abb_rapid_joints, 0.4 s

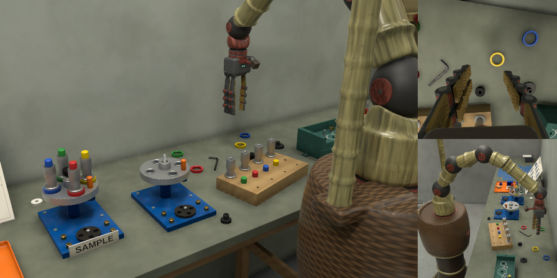R joints 0 34 25 70 0 52 -20, 720 1 162, -1 0 -100, 34 -94 -1, 54. Torso joints 268. Base. Camera -548 717 618, 84 -40 -37, -43 -90 1
MoveAbsJ [0.1,33.7,24.6,70.1,0.3,51.8,-20.0], vmax, fine, tool0;
g_MoveTo 53.6;
Set_torso [267.7];
Set_base [0.0,0.0,0.0];

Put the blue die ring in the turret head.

MoveAbsJ [5.7,45.7,19.3,57.1,0.2,57.5,-20.5], vmax, fine, tool0;
